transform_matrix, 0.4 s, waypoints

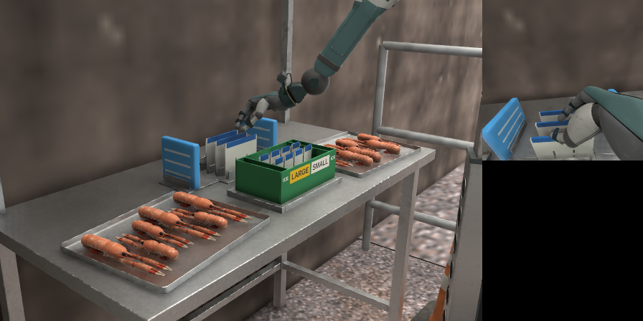R 122 -755 147, 54 -49 -68, -67 -74 0, 8, tips 15 30 125, 15 63 125, 6 44 74. Base. Camera 1480 -342 522, -91 -28 -32, -29 96 0
matrix: 0.504 -0.673 0.542 0.122 -0.459 -0.740 -0.492 -0.755 0.732 0.000 -0.681 0.147; gripper: 0.008; thumb: 0.015 0.030 0.125; index: 0.015 0.063 0.125; middle: 0.006 0.044 0.074
base: 0.000 0.000 0.000

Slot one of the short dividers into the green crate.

matrix: 0.504 -0.673 0.541 0.120 -0.458 -0.740 -0.493 -0.753 0.732 0.001 -0.681 0.105; index: 0.015 0.064 0.125
